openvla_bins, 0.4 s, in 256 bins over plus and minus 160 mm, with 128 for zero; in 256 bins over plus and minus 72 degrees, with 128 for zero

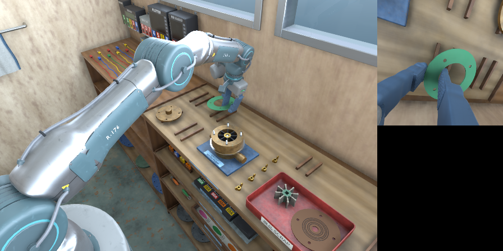R 155 -87 1043, -6 63 77, -58 -65 49, 27. Base. Camera 676, -8 -77 -64

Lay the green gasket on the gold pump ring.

127 124 113 128 128 128 66 128 128 128
